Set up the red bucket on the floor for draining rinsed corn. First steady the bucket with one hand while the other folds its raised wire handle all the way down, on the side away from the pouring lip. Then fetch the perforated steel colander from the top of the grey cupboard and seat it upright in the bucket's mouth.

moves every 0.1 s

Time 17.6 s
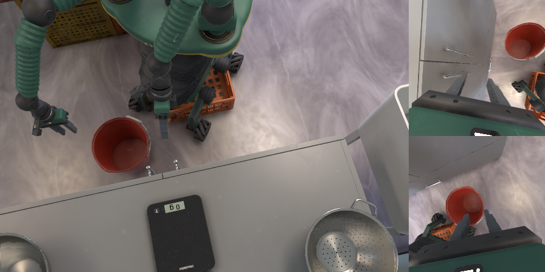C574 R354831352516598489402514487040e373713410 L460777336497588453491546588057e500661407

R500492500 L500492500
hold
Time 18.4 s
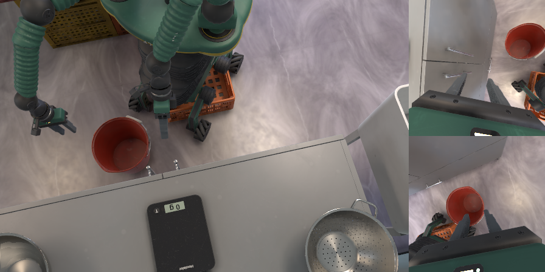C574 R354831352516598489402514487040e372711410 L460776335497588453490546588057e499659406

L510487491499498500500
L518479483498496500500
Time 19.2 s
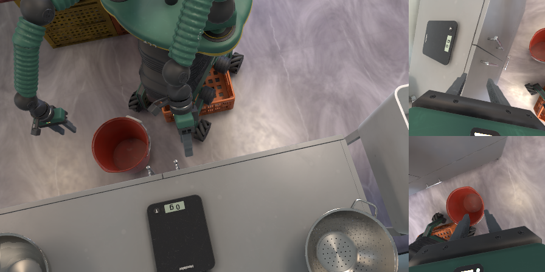C574 R354830352516598489402514487040e372711410 L482755313506584446474553581057e504657412

L539473467496492499500
L540475467496492499500
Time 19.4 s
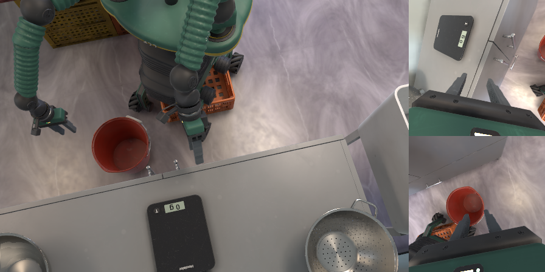C574 R354830352516598489402514487040e372711410 L490750306510583445470555578057e505657410

L542477468496492499500
L543478469496493499500
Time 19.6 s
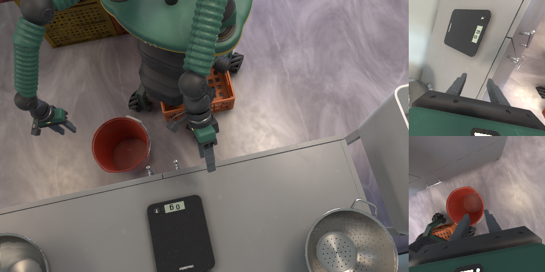C574 R354830352516598489402514487040e372711410 L499746299514582444466557575057e507658408

L544479469496493499500
L545481470496493499500
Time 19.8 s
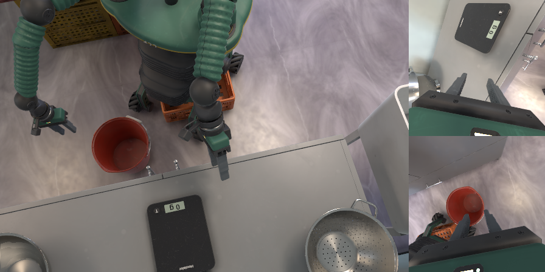C574 R354830352516598489402514487040e372711410 L508742292517580443462559571057e509659405

L545482471497493499500
L546483472497493498500
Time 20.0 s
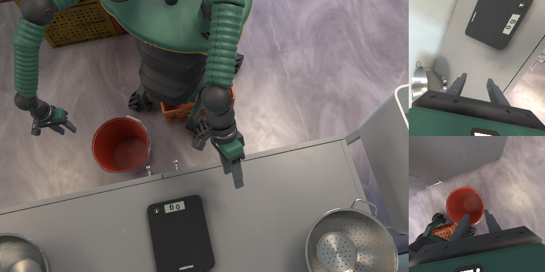C574 R354830352516598489402514487040e372711410 L517739286520579442459560569057e511660401

L547484473497493498500e516510480
L548485474496493498500
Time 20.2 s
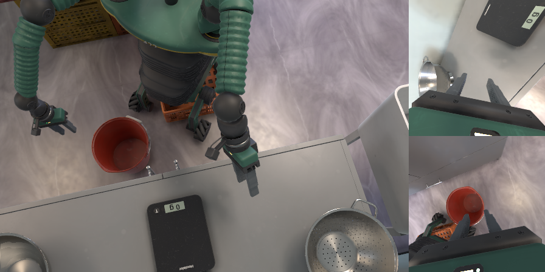C574 R354830352516598489402514487040e372711410 L525736281523578442457562566057e514662397

L549486476496494499500
L549486477497494498500
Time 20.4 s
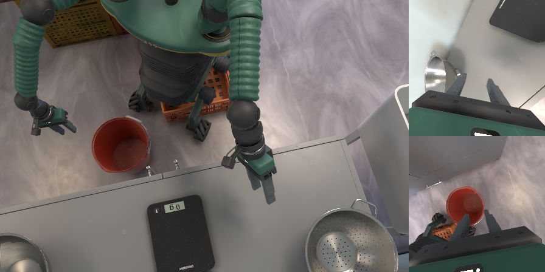C574 R354830352516598489402514487040e372711410 L538733275527576442454564562057e518665393

L550487478497494498500
L551488478497494498500
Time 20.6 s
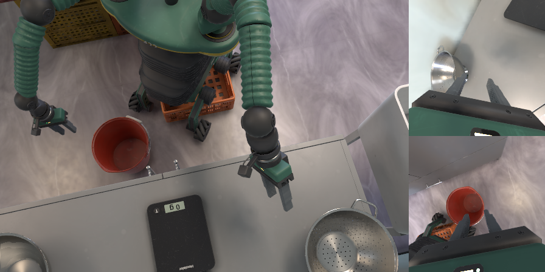C574 R354830352516598489402514487040e372711410 L545731271530576442453565560057e521668388

L550489480497494498500
L544490484497495498500
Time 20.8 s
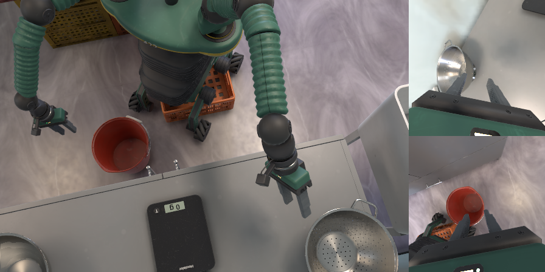C574 R354830352516598489402514487040e372711410 L559729265534574442451566556057e524672384

L535492488497496499500
L523494492
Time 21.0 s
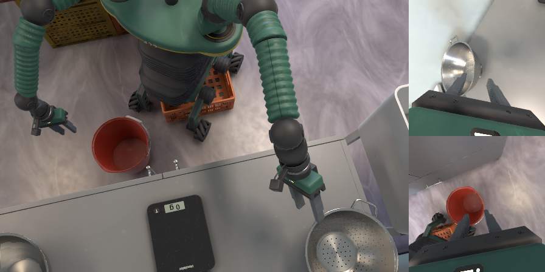C574 R354830352516598489402514487040e372711410 L565728263535573442449567554057e527675381

L513496496499499499500
R500499501 L505496499
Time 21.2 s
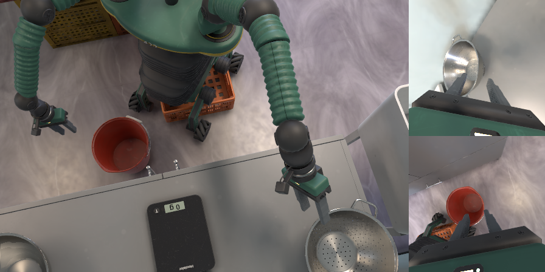C574 R355830352516598490402514487040e372711410 L568728262536573442450568554057e528677379

hold
hold
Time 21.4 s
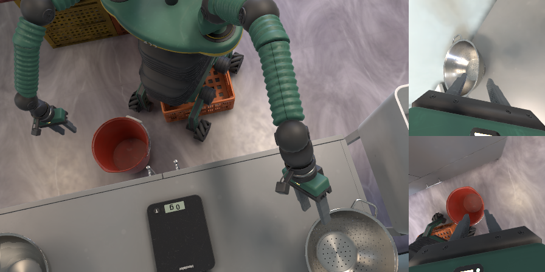C574 R355830352516598489402514487040e372711410 L568728262536573442450568554057e528677379

hold
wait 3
L498497502
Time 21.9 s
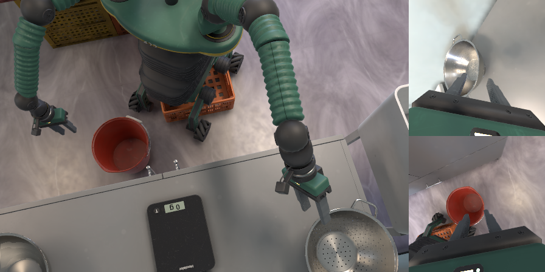C574 R355830352516598490402514487040e372711410 L568728262536573442450568554057e528677379

hold
hold
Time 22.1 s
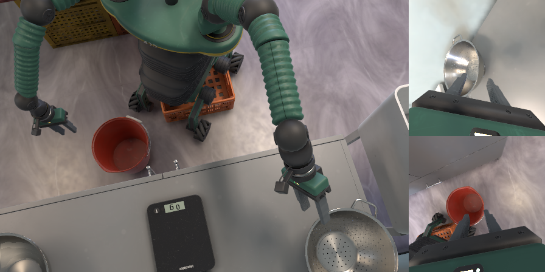C574 R355830352516598490402514487040e372711410 L567727262536573442450568554057e528677379

hold
L501502498500500500481
L503507495
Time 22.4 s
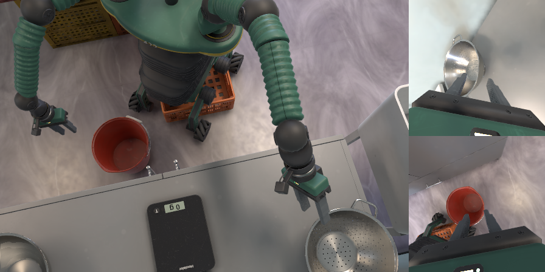C574 R355830352516598489402514487040e372711410 L567728262536573442450568554054e528677379

L506512490
L508515487
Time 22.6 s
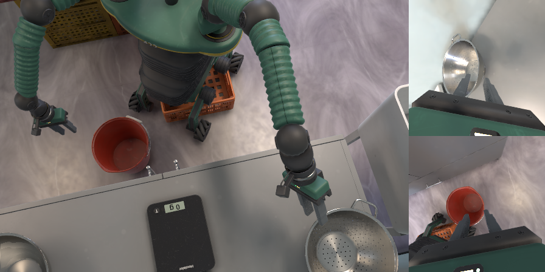C574 R355830352516598489402514487040e372711410 L569731260536573442450568554038e529680376

L508518485
L507517485
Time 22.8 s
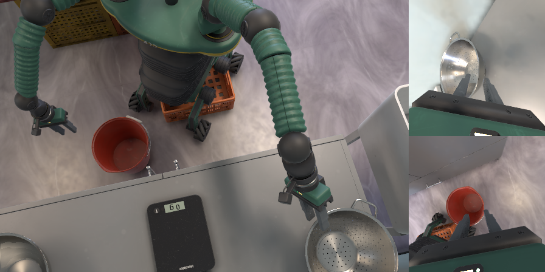C574 R355830352516598489402514487040e372711410 L570735256536573442450568554038e530684373

L506513488
L505508493
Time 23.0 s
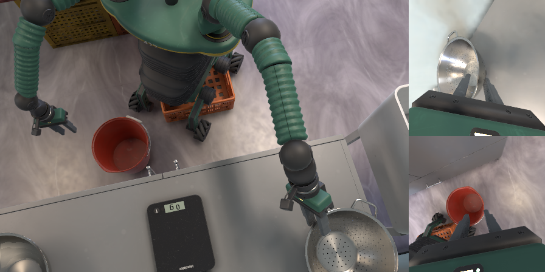C574 R355830352516598490402514487040e372711410 L572739253536573442450568554038e531688370

L502503497499499500500
L500499500
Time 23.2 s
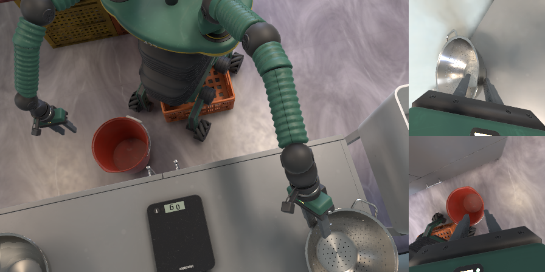C574 R355830352516598490402514487040e372711410 L573740252536573442449568553038e531689369

hold
hold
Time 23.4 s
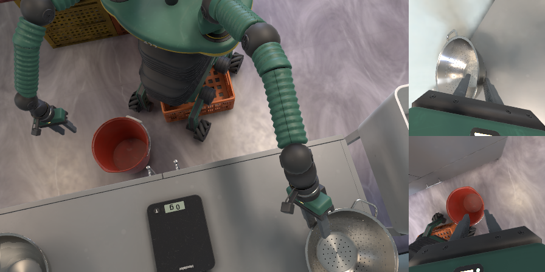C574 R355830352516598490402514487040e372711410 L572740252537573442449568553038e531689369

hold
L499498502500500499463
hold
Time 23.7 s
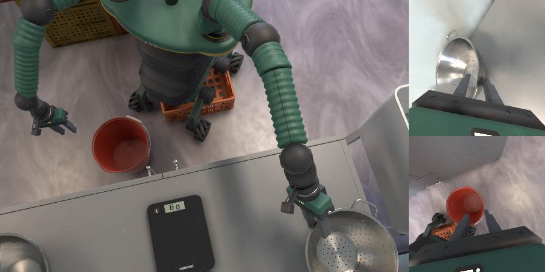C574 R355830352516598490402514487040e372711410 L573740252537573442449568553037e531689369

hold
L500497501
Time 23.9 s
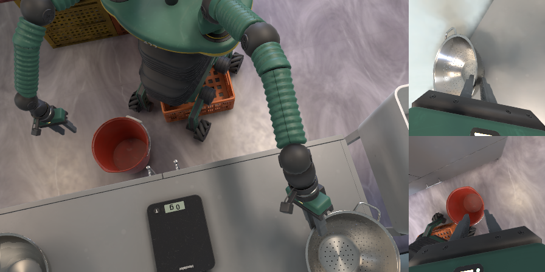C574 R355830352516598490402514487040e372711410 L572741252537573443449568553013e531689369

hold
hold
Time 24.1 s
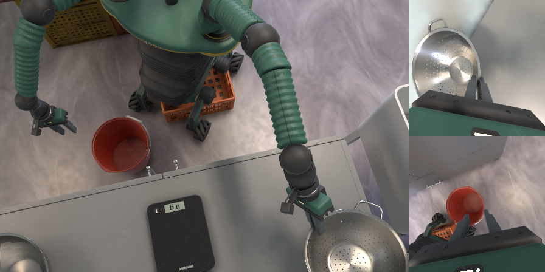C574 R355830352516598490402514487040e372711410 L572741252537573443449568553007e531690368

L499492501
L499489502
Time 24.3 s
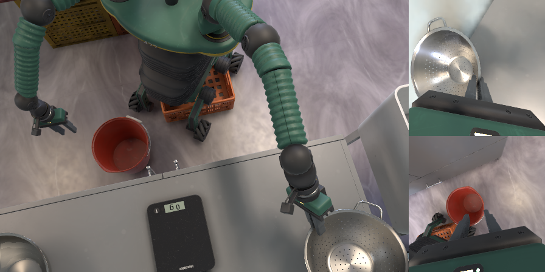C574 R355830352516598490402514487040e372711410 L572740252537573443449567554007e531690368

L496482505
L493475509
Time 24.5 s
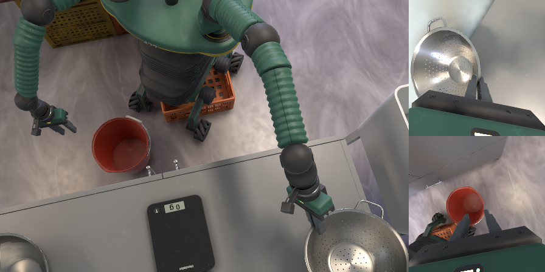C574 R355830352516598490402514487040e372711410 L572738253537573443449567554007e530689369

L490472512498500499500
L490475512
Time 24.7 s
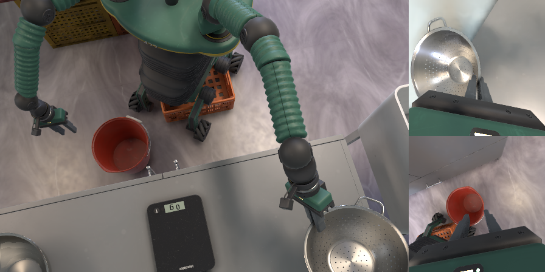C574 R355830352516598490402514487040e372711410 L570732255537573442449568553007e529685371

L493483508
L496491504
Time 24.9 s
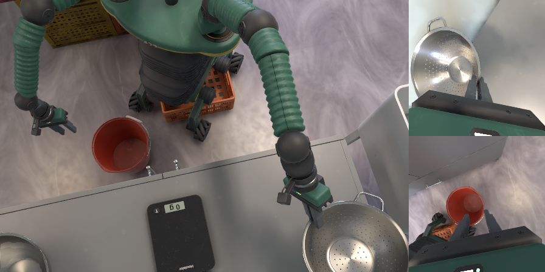C574 R354830352516598489402514487040e372711410 L568729257537573442449568553007e528682373

hold
hold
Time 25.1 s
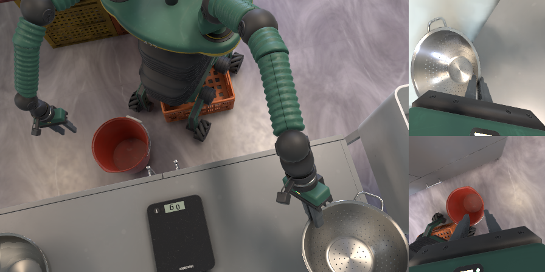C574 R355830352516598490402514487040e372711410 L568729257537573442449568553007e528682374

hold
hold
L500496501
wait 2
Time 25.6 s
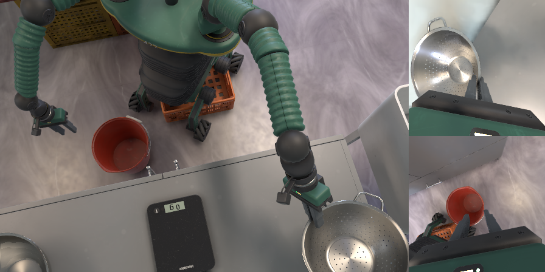C574 R355830352516598490402514487040e372711410 L568729257537573442449568553007e528682373

L495492503498502499500
L488487504499503499500
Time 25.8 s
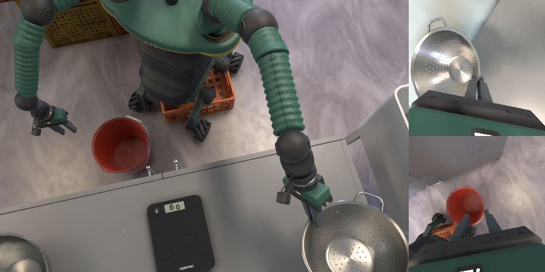C574 R355830352516598490402514487040e372711410 L568728257536573442450568553007e528681374

R499498502 L477480507500505499500
L466473509500507499500e496488510
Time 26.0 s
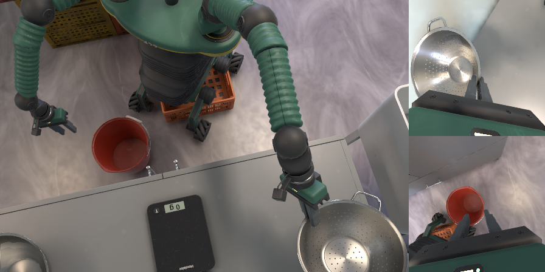C574 R355830352516598490402514487040e372711410 L563725258534573441451567556007e527679376

R498499502 L458468511501510499500e494486514
R498499502 L455464513501511499500e490485513
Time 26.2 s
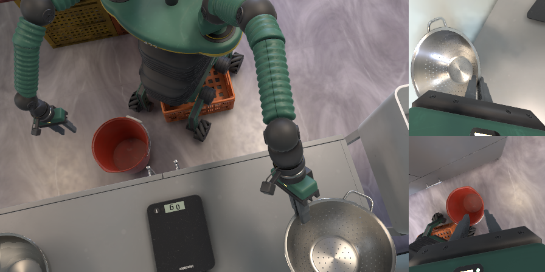C574 R354830352516598490402514487040e372711410 L555719260530574440456567560007e526676379

R497498502 L451464514501512500500e489484513
R497499502 L451465515501512500500e488486512
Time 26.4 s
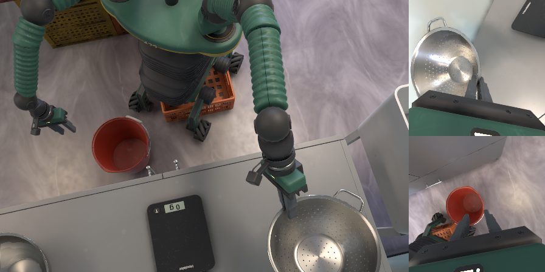C574 R354830352516598490402514487040e372711410 L545713262525575439461566564007e524673382

R496498502 L451467516501512500500e488487512
R497499503 L450470518501512499500
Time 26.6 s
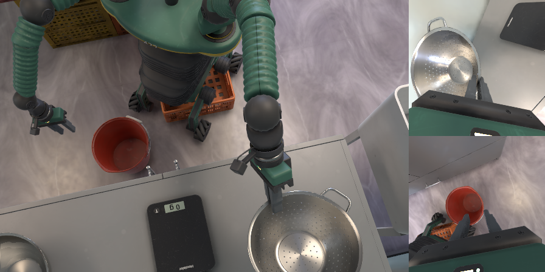C574 R353830352516598490402514487040e372711410 L535706266519576438466564569007e522670385

R497498502 L449472521501513499500
R497499502 L448473522501514499500
